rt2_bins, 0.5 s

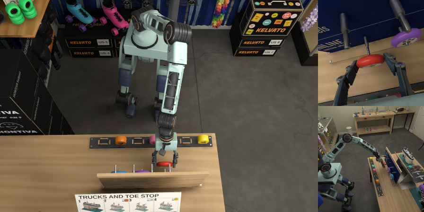R 676 222 92, 40 8 -91, 20 -98 0, 78. Base. Camera 1047 203 1400, -46 -4 -89, -17 99 4

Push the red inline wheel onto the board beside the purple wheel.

0 135 129 127 128 128 128 133 128 128 128
